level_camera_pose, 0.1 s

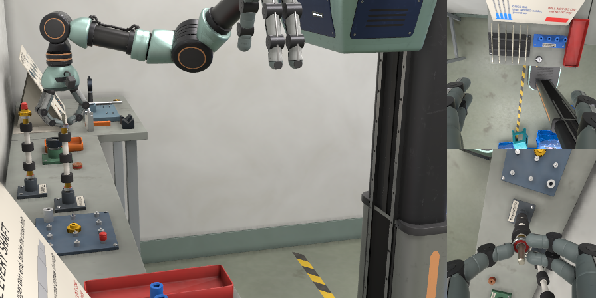R -383 379 1508, 0 100 0, -82 0 -58, 13, tips 0 -17 130, 12 13 131, -12 13 131. L 48 97 775, 0 100 0, -27 0 96, 126, tips 0 75 145, 12 -74 147, -12 -74 147. Base. Camera 1436, 0 28 96, 100 0 0
R404595627500600500418500442013t500500500i500500500m500500500 L512524444500600500473500596126t500500500i500500500m500500500 B500500500

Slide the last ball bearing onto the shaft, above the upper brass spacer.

R404595627500600500418500442022t500494500i500506500m500507500
